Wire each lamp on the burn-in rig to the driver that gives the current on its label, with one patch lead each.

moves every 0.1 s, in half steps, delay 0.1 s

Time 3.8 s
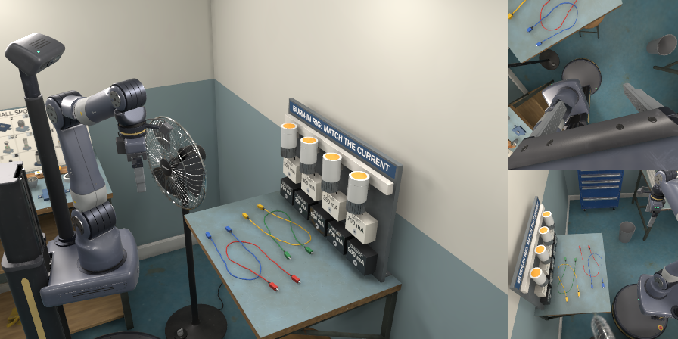C529 R428651521500600500528500404110e367620573

hold
B500496502
B501486506
B503472512
B504459517
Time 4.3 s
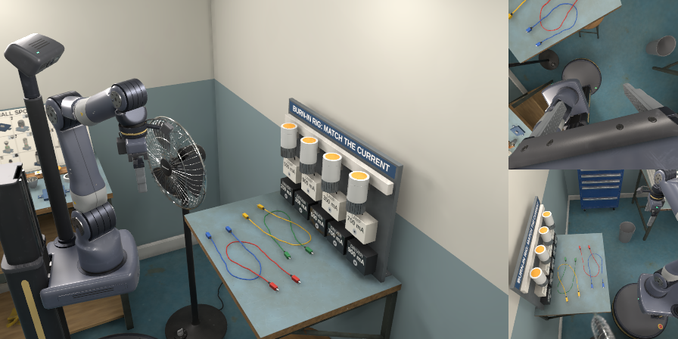C529 R430650519501600500530500404110e368620571

B505449522
B506443525
B507440526
B507440525
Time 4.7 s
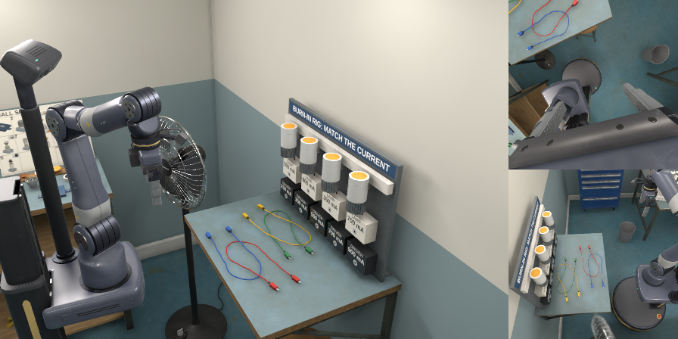C529 R442651502500600500536500407110e376620552

B506445524
B505454521
B504464516
B502476510
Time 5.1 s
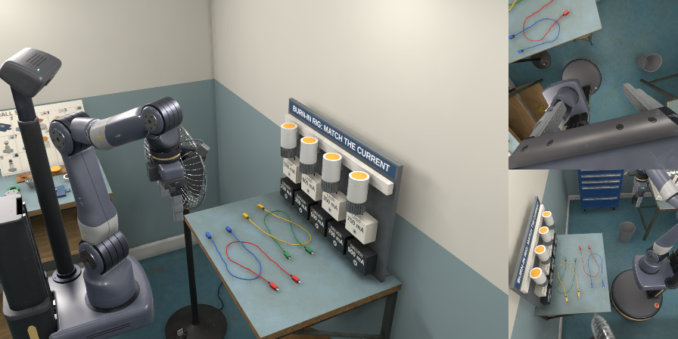C529 R455651487500600500542500409110e386620531

B501489505
hold
hold
hold
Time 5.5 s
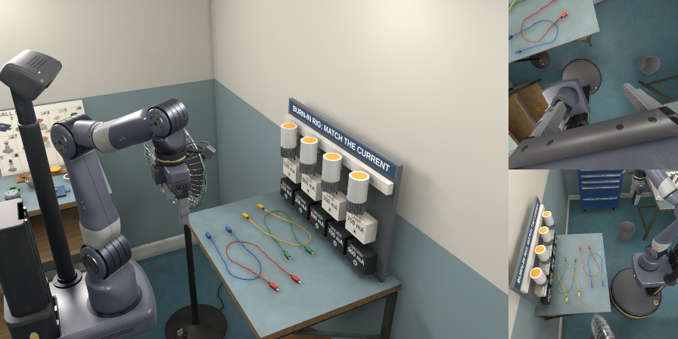C529 R457651485500600500544500410110e389620525

hold
hold
hold
hold
R500508500e500508500
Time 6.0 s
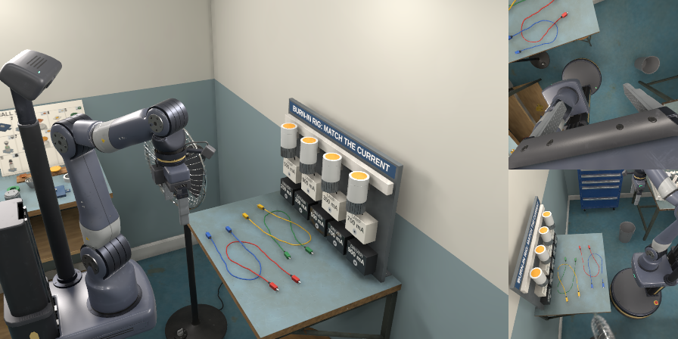C529 R457651484500600500544500410110e389620526

R500520500e500520500
R500534500e500534500
R500546500e498542501
R500552500e496544501
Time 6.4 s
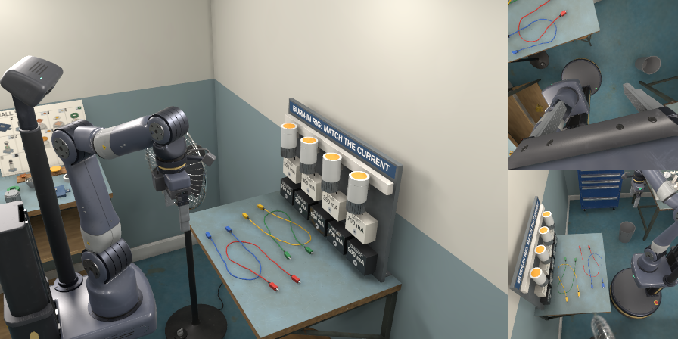C529 R457656484500600500544500410110e389624526

R500550500e498542501
R502542499e500540500
R502536499e502540499
R500538500e500540500
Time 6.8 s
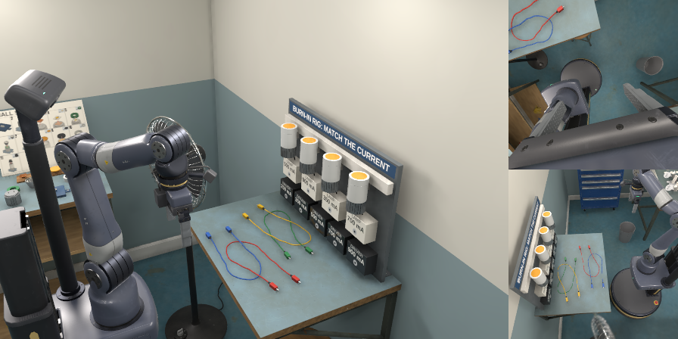C529 R457667484500600500544500410110e388634526

R500540500e500540500
R500538500e500540500
R500530500e502540499
R500518500e504532499
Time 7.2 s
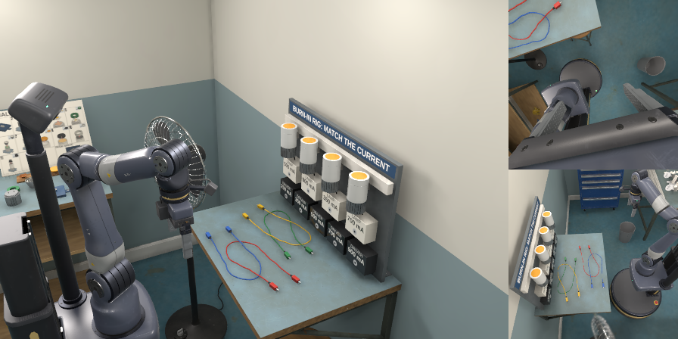C529 R457675484500600500544500410110e389642526

hold
hold
hold
hold
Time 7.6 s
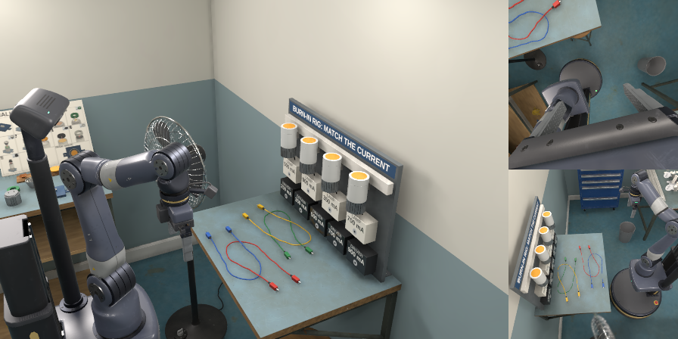C529 R457677484500600500544500410110e389646525

R501502504502500499460
R515504525504500492460
R532508551507500483460
R546512575509500478460
R553516590513500475460
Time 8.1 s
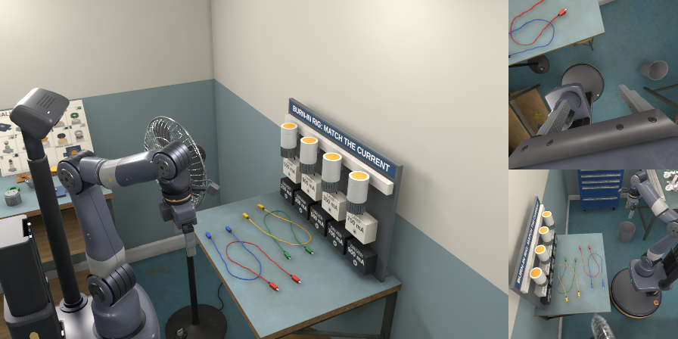C529 R461677490507600503544500410089e387646526

R558516597512500473460
R557516595513500475460
R560518596511500477500
R559518594510500480500
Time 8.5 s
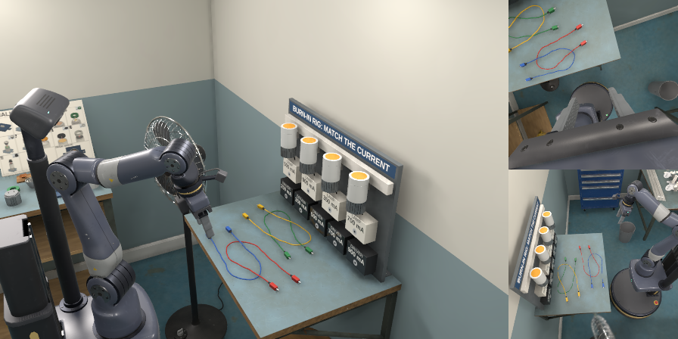C529 R473681510525596511543500410053e380647526

R557516595512500479500
R557516595512500479500
R560516596509500478500
R560516596509500478500
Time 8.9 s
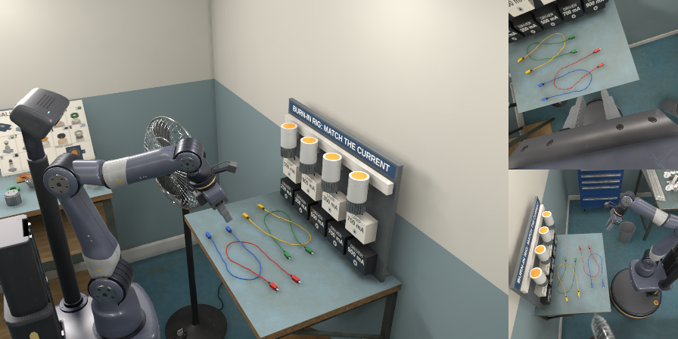C529 R485685531538590518543500410031e379647522

R558516597511498477500
R558518597513498477500
R556516593513500475500
R552516586513500475500
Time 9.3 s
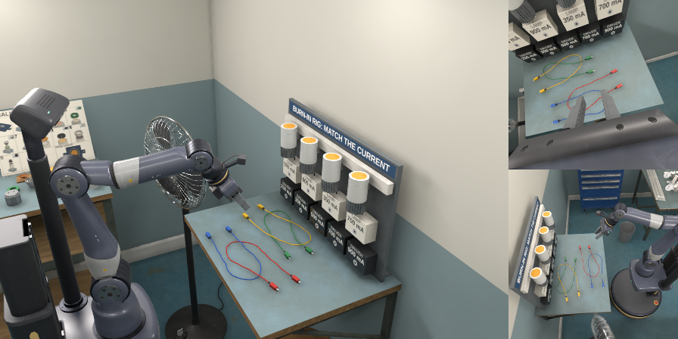C529 R497688552552581525543500410031e384647519

R542510568511500477500
R532508551509500482500
R522504533506500487500
R513504521504500492500
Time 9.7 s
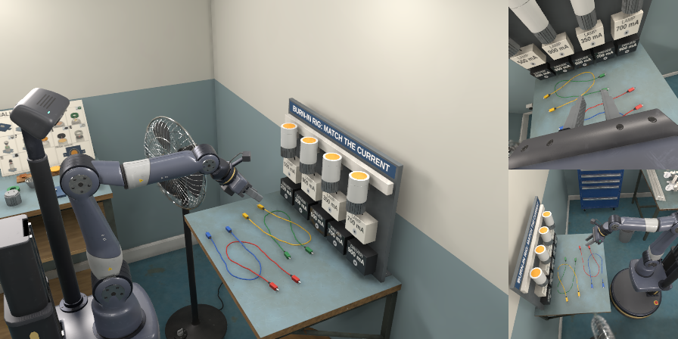C529 R506691568564570531543500410031e389646520

R508502510
R504502505
hold
hold
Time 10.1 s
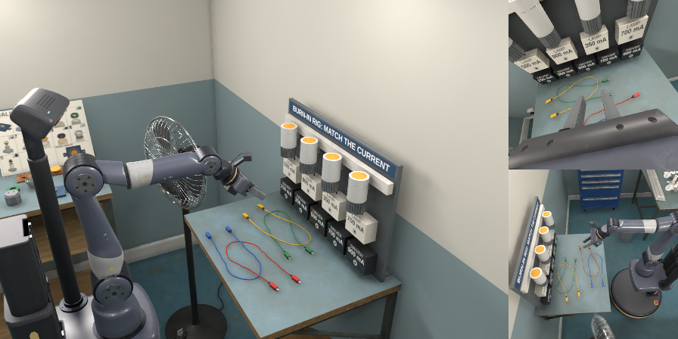C529 R508692571567568532543500410031e391646520

hold
hold
R491508492499506498500
R482518485500516500500
R482524483500526500500
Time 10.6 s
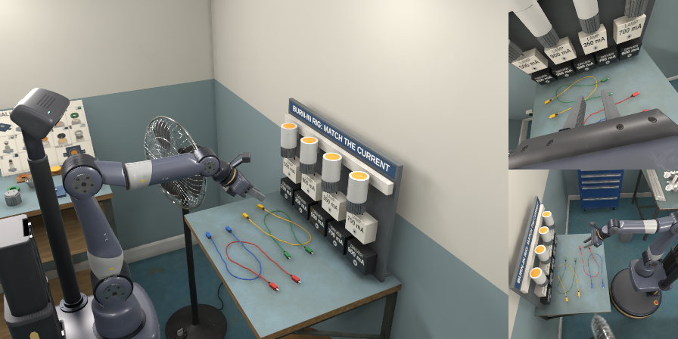C529 R507693570568567529540500408031e390646520

R487526485500532500500
R492526488501536502500
R496528489501536502500
R501530491500536500500
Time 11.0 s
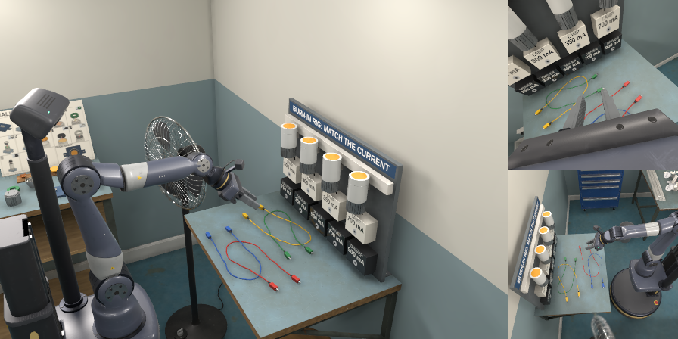C529 R504699567572568512516500401031e389646518

R506532494500536500500
R513534496501536502500
R518536498501536502500
R526538502500538500500
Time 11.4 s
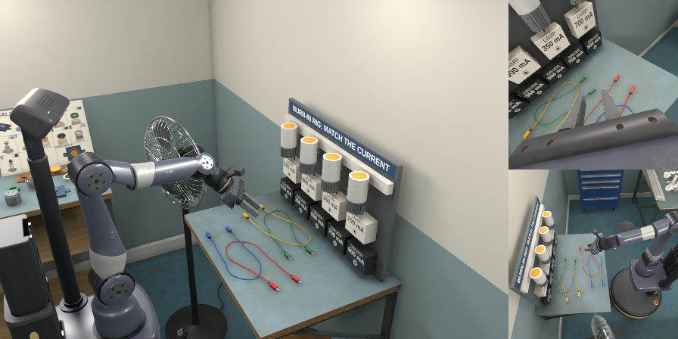C529 R506706566573568492490500401031e395646522

R531538504500538500500
R539538508501536502500
R544538511501536502500
R549538513500536500500
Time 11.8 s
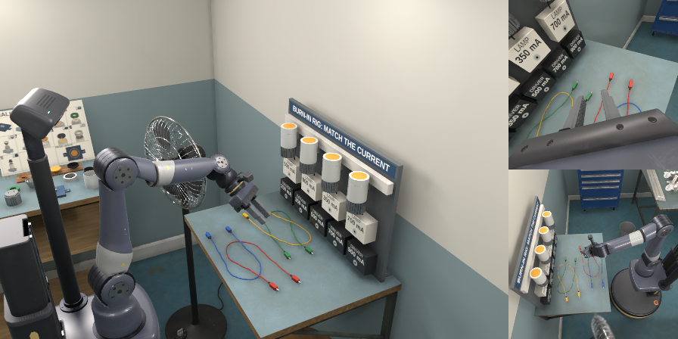C529 R514715567567569473462500407031e409648532

R551538514500536500500
R556538517502534499500
R559536518502534499500
R559534520501536502500
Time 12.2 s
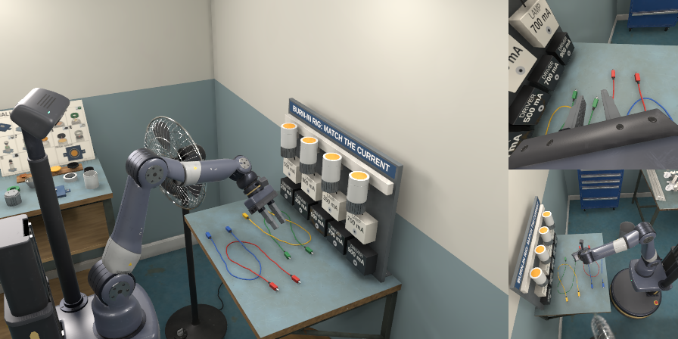C529 R526723571557570456439500421031e426655546

R559532520501536502500
R562532521502532499500
R563532523502526499500
R551526519500518500500
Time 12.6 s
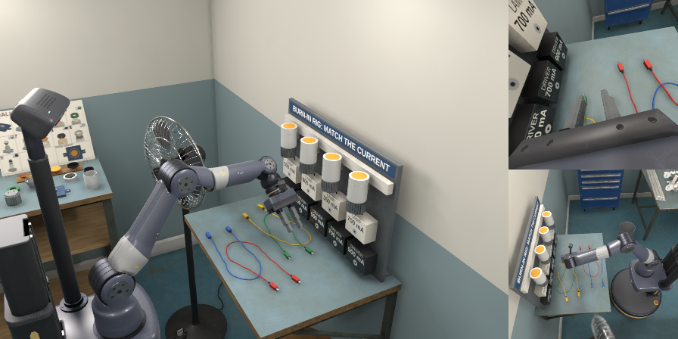C529 R539731576543571443421500439031e445670558

R538520513499508498500
R526514508
R515508506
R507504502500500500500
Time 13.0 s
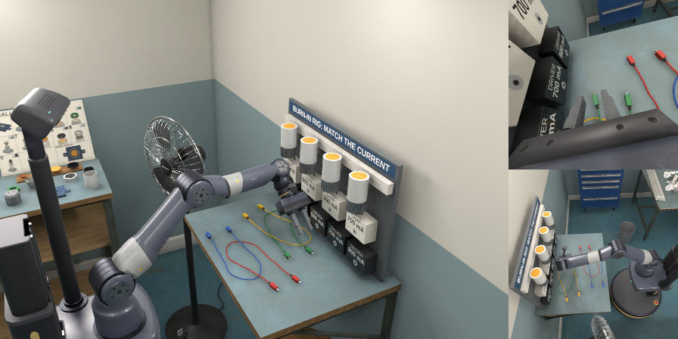C529 R547736580540570441417500444031e455683564

R502502499
R501500497
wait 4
R497498499
R497496497
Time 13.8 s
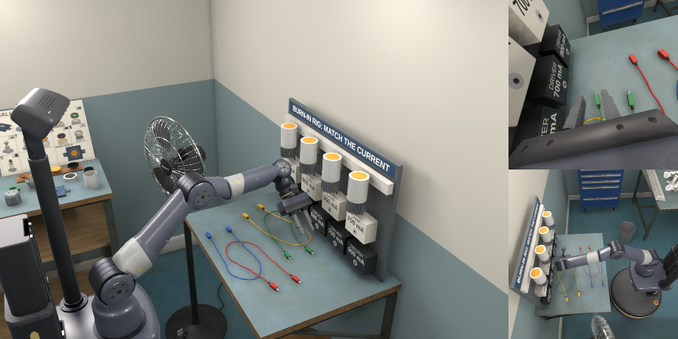C529 R548736580539570441417499444031e456685565

hold
hold
hold
R502518493502500499500
R505536490
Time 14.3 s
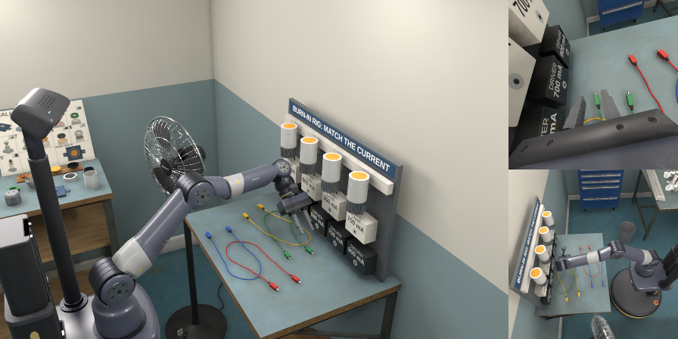C529 R547736580539570441417499444031e456685565

R506548487502498499500
R504552488
R503546491
R503534495
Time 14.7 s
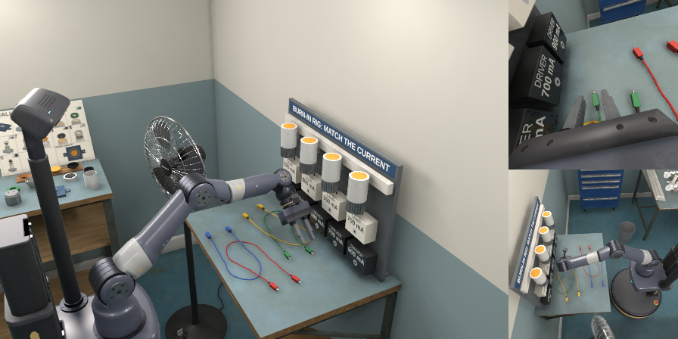C529 R549746577540571442417501444031e457685564

R499522498
R499512498
R499506498
hold
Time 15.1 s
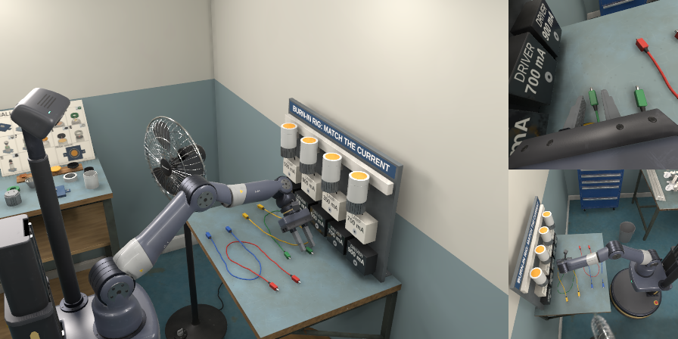C529 R549752577540571442418501443031e458687565

hold
hold
R497498499500500500468
hold
hold
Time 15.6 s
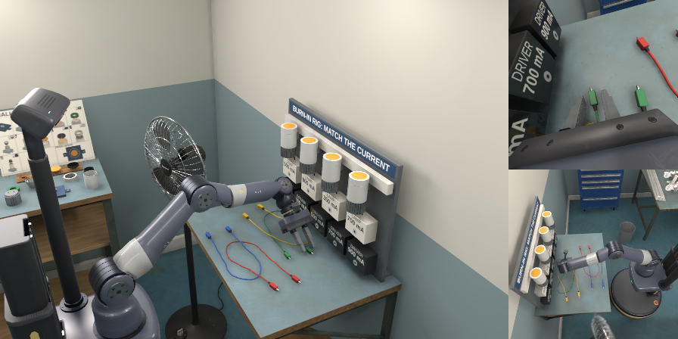C529 R549752577540571442418500443026e459687565

hold
hold
hold
R496486495
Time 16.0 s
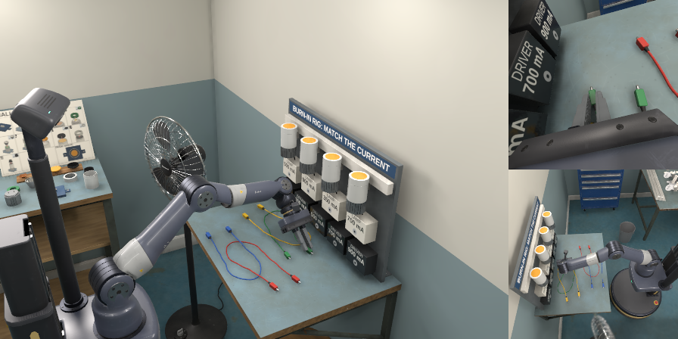C529 R549752577540571442418500443011e459687565

R492462488
R484440472501492502500
R476430453499482503500
R472430442500472500500
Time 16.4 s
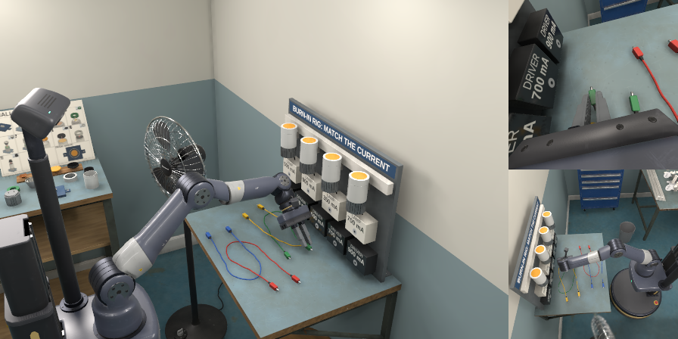C529 R548745574541571443419500441011e456681562

R475444443500468500500
R476454447500464500500
R479460450500464500500
R480466454501464502500
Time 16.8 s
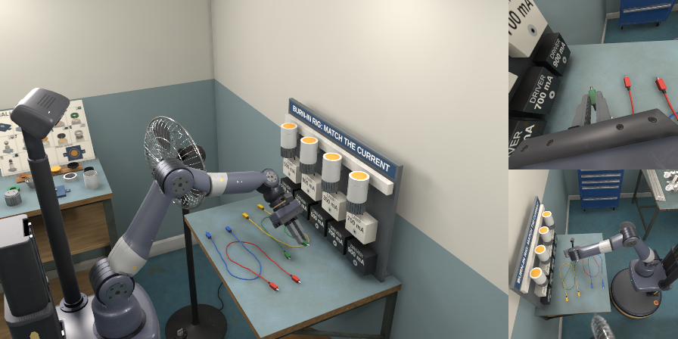C529 R542733563554571454435500424011e442664549

R486474458501464502500
R489478461500464500500
R492484469500464500500
R497490478500464500500
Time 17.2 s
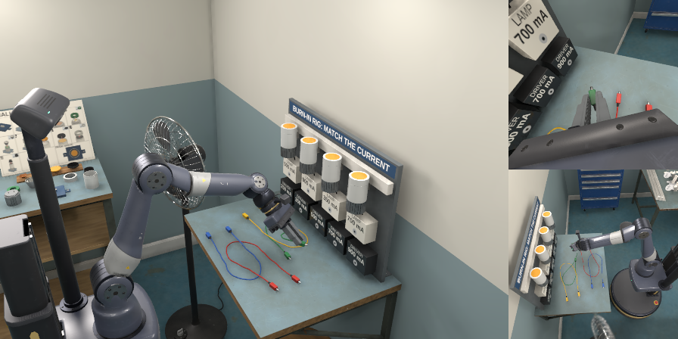C529 R539727554564571470458500409011e430654538

R504498486500464500500
R508506493500464500500
R513510502501464502500
R518514509501464502500
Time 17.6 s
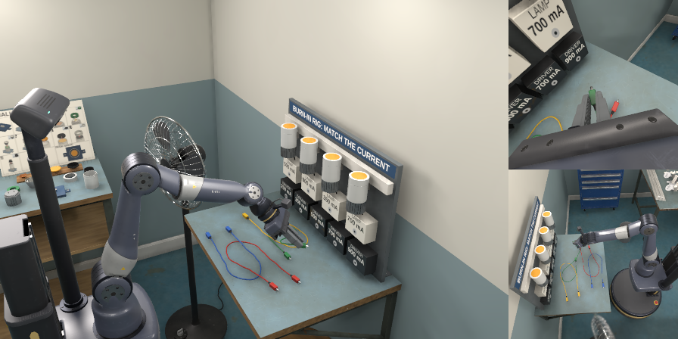C529 R540726550570571489484500401011e425652532

R520520516500464500500
R522524522500466500500
R525524525500468500500
R529526530500468500500
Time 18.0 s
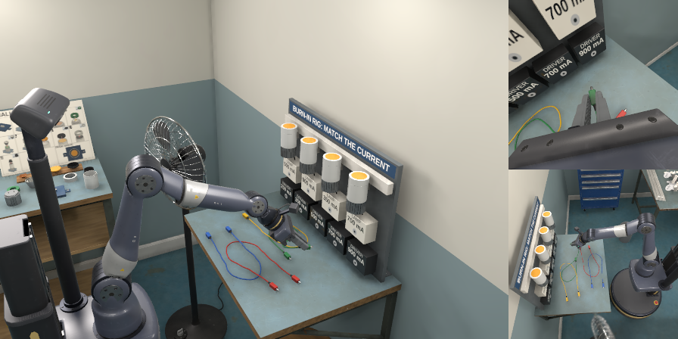C529 R544730554570571507510500401011e429653530

R530526534499468498500
R535532541500468500500
R542536549502472499500
R544536549502478499500
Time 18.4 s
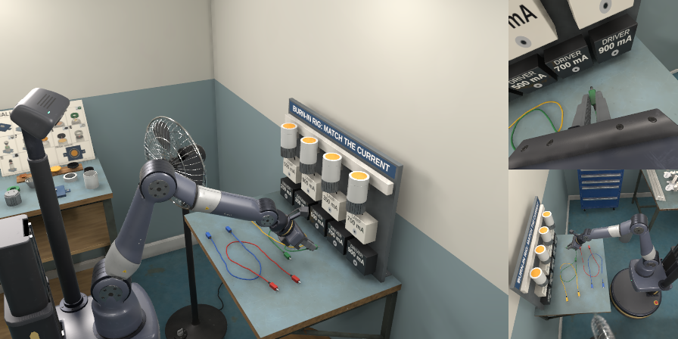C529 R552737561566571523533500406011e438657531

R536526539500488500500
R527514525
R518508515
R511502509
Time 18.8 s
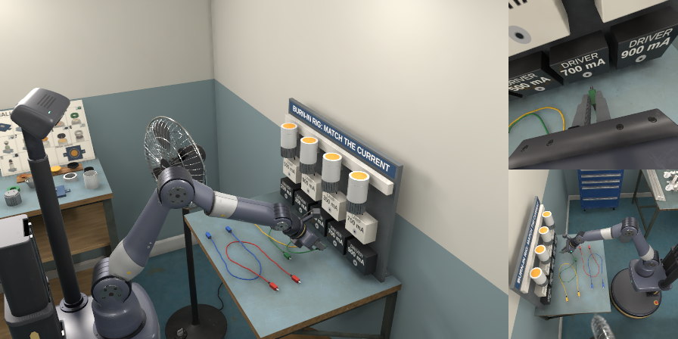C529 R560743570563571530543500410011e449664534

R505500503
hold
R499498498
hold
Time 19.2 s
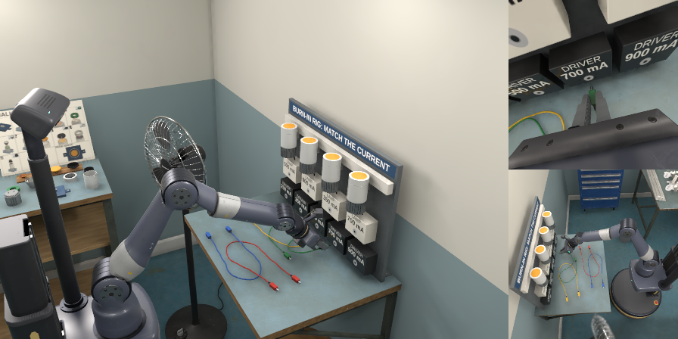C529 R562744571563571530543500410011e450665535

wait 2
R506498504501500496500
R514496510503500495500
R516496511
R515498508501500497500
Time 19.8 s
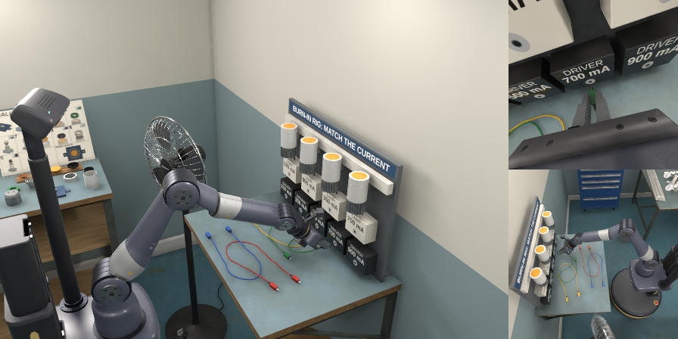C529 R564743573565570531543500410011e451666535

R515498508
R517498507
R517498507
R518498509
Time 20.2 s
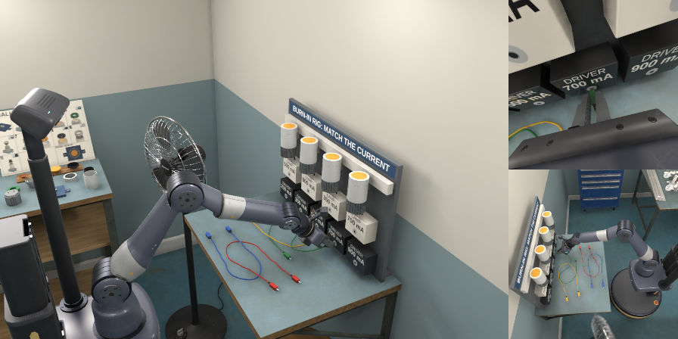C529 R567744574565569531543500410011e454669536

R515498508
hold
hold
R500498500
R493498498
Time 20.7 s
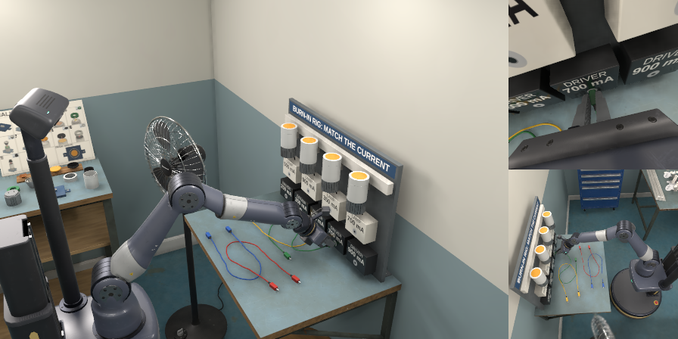C529 R568744574565570531543500410011e455670537

R492498496
hold
hold
R497498499500500500500
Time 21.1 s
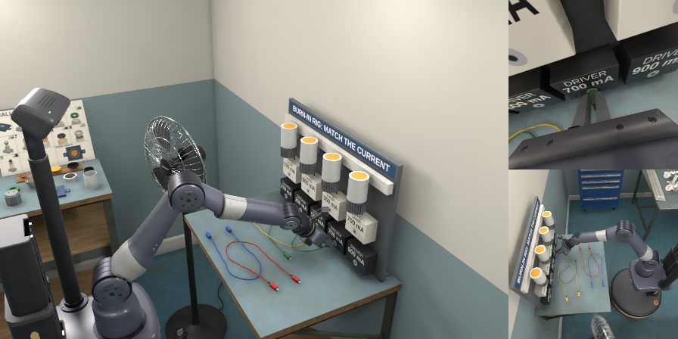C529 R568744574566568531543500410011e454669536

hold
hold
hold
R497498499
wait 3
R497498499500500500521
hold
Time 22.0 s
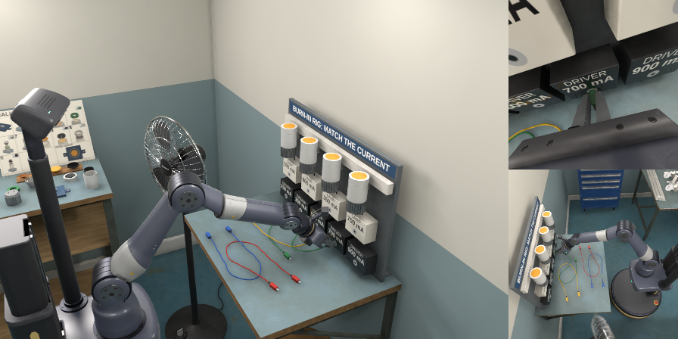C529 R568744574566568531543500410011e454669537

hold
hold
hold
hold
R493496498
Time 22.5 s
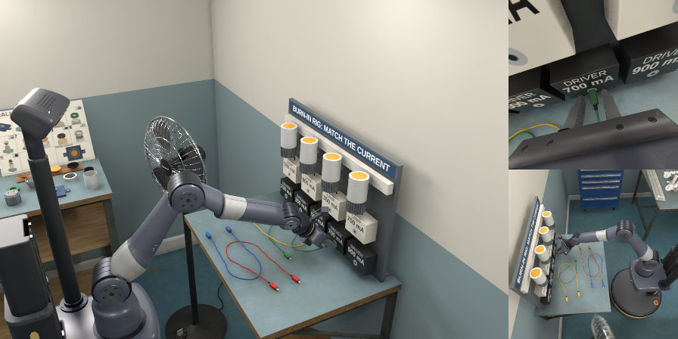C529 R568744574566569531543500410032e454669536

R468486498501498502500
R439476501501496502500
R415474510498490501500
R399478519497480503500
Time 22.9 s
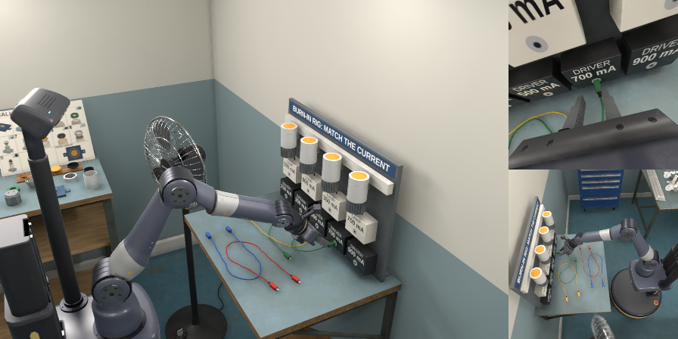C529 R559740575565569533545500411032e449665536

R394482525497472505500
R396484529497468505500
R396488535496464506500
R400488540496462506500
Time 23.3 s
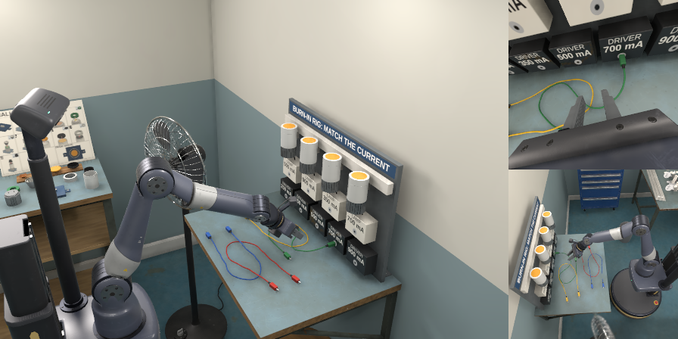C529 R537737581555572543562499422032e434656533

R403490543496462506500
R406490546496462506500
R411492549496460506500
R418492551496462506500
